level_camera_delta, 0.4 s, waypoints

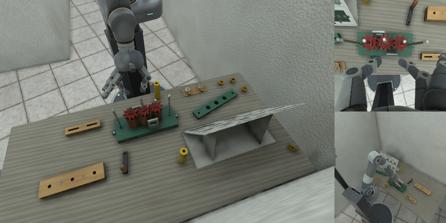R -145 566 502, 4 96 -29, -96 -4 -27, 45, tips 0 -36 176, 30 124 158, 0 32 178, -30 124 157. Base. Camera 781, 0 83 56, 100 0 0

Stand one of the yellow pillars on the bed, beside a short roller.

R587556620533517508499t500501500i500501499m500501500r500500499 B500500500
